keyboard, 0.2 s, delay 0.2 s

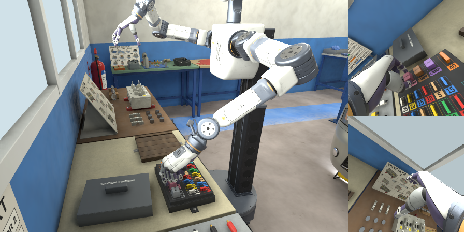R -241 91 1171, 0 100 0, -98 0 -19, 96, tips 15 -12 123, 21 106 124, 4 106 125, -13 107 122, -28 104 102. L -5 489 584, -4 100 -2, 95 5 31, 11, tips 15 -30 124, 16 -68 125, 6 -45 62, -10 -43 56, -22 -42 51. Base. Camera 1352, 0 39 92, 100 0 0

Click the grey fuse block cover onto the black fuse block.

L> a4 r19 q5 z4 index -1 -1 0 middle 0 -1 5 ring 0 1 4 little 0 2 5
